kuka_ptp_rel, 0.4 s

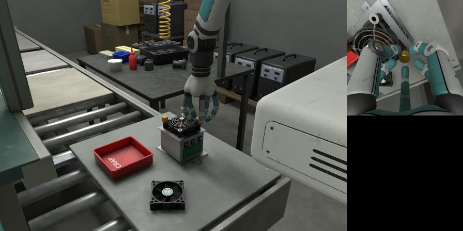R joints 18 56 93 0 31 166, 587 -175 144, 0 0 -100, -100 8 0, 36, tips 0 -26 147, 24 -8 147, 15 21 147, -15 21 146, -25 -8 147. Torso joints 855. Base. Camera 28 452 566, 66 -60 -44, -68 -73 -1

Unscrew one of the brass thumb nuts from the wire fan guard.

PTP_REL {A1 -0.12, A2 0.29, A3 -0.21, A4 -0.05, A5 -0.05, A6 -0.34}
GRIP(25.2)
SET_thumb({thumb_x 0.0, thumb_y 7.1, thumb_z -0.2})
SET_index({index_x -6.3, index_y 1.6, index_z -0.1})
SET_middle({middle_x -2.6, middle_y -4.0, middle_z -0.3})
SET_ring({ring_x 2.4, ring_y -3.7, ring_z -0.6})
SET_little({little_x 5.2, little_y 2.3, little_z -0.2})
